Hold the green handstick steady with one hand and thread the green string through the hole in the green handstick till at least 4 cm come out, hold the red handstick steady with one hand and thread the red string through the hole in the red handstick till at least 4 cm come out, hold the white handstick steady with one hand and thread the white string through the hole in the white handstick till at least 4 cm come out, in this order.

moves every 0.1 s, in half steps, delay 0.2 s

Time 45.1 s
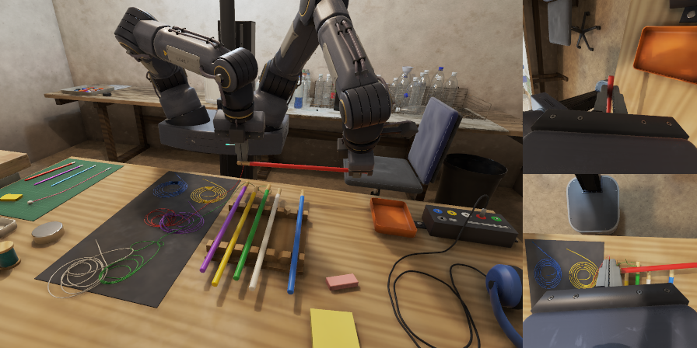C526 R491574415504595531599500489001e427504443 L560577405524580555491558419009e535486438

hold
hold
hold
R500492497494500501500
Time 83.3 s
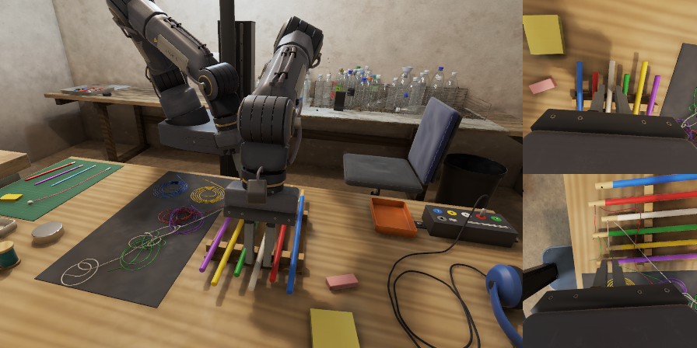C526 R492581408525597496482500402008e421488452 L502587340497598483402500520018e521506424

R424436538503500521540 L549418538500500500540
R424440538505500522540 L556426542500500500540
R431446536505500519540 L553436539500500500540
R442456529504500517539 L543448533501500498540
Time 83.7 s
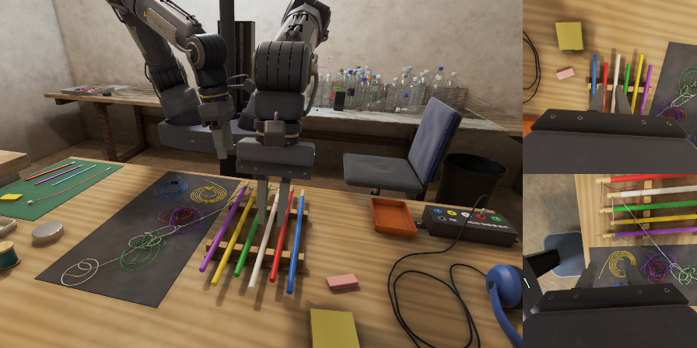C526 R479568414513599497482500402056e415477460 L508569345497598482402500520026e526494431

R452464523504500514500 L537458528501500498540
R473478514 L520474517500500500540
R489492507500500503500 L506490508500500500526
hold
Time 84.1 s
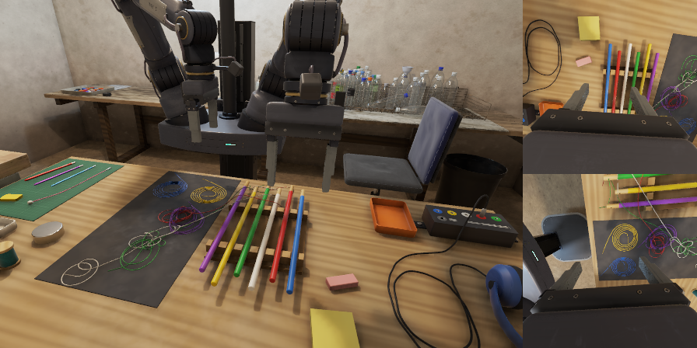C526 R467558420501600500482500402110e411470468 L518558352497598482402501520083e533484438

hold
hold
hold
hold
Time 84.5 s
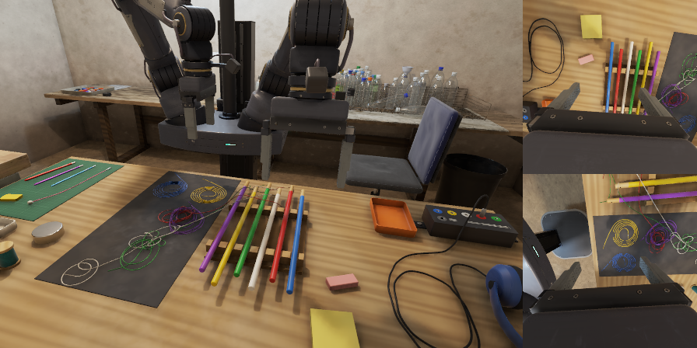C526 R465557421500600500482500402110e410470469 L519557353497598483402500520109e533484439

hold
hold
hold
hold
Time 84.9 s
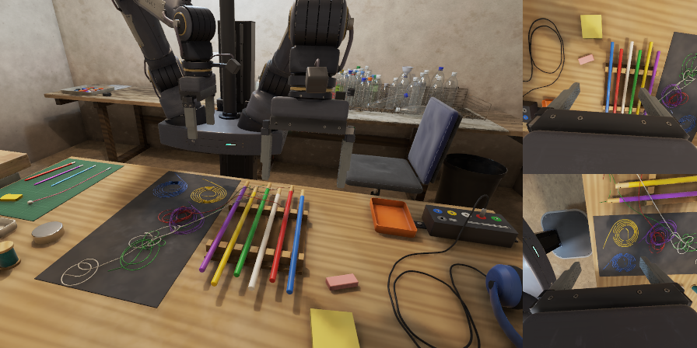C526 R465557421500600500482500402110e410470469 L519557353497598483402500520109e533484439

hold
hold
hold
hold
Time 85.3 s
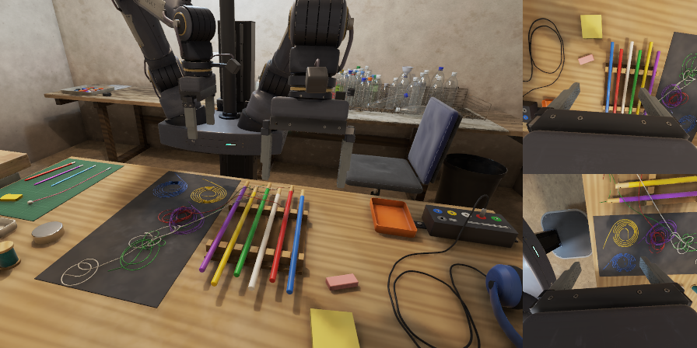C526 R465557421500600500482500402110e410470469 L519557353497598483402500520109e533484439

hold
hold
hold
hold
